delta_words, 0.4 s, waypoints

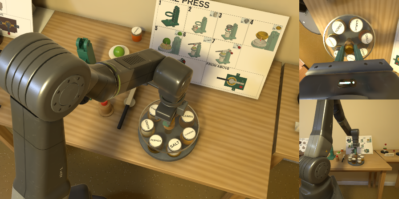R 57 844 418, 0 100 0, 45 1 89, 29. Base. Camera 957, 0 87 50, 100 0 0

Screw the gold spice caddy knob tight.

R left 1 cw 55 close 11 B500500500
